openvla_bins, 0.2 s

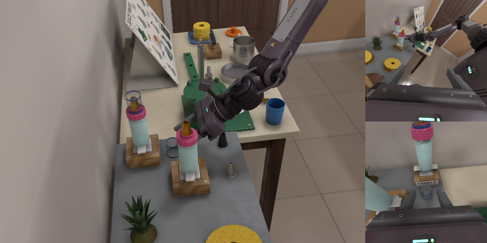R -6 40 936, -77 52 36, -9 -65 76, 54. L 266 71 379, -6 -18 98, 84 -55 -4, 110. Camera 1497, -6 -76 -65

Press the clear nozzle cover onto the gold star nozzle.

120 138 136 128 127 127 125 128 128 128 128 128 128 255
